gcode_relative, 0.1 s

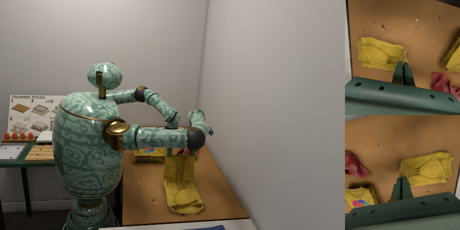R 494 -219 193, 2 5 -100, -35 -94 -5, 3. L 377 -173 192, -2 -1 -100, 38 92 -2, 4. Base. Camera -344 -1238 878, 53 78 -34, 84 -54 7

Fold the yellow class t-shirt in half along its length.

T1 G91 G1 X1.7 Y4.1 Z-0.3 A0.2 B0.0 C0.4 S0.6
T2 G91 G1 X1.2 Y3.1 Z0.1 A-0.1 B0.0 C0.4 S5.3
M100 (base) -0.9 -1.0 -0.3
